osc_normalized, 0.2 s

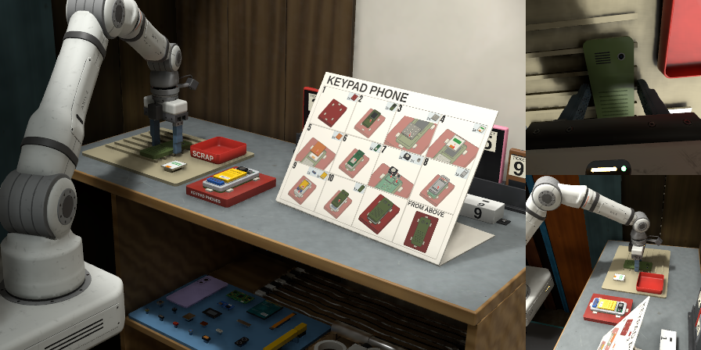R 613 249 29, -1 0 -100, -1 -100 0, 66. Camera -701 -1145 665, 72 59 -35, 64 -77 1

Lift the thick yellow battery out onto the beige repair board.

[-0.004, -0.004, 0.084, 0.000, 0.000, 0.000, -0.20]
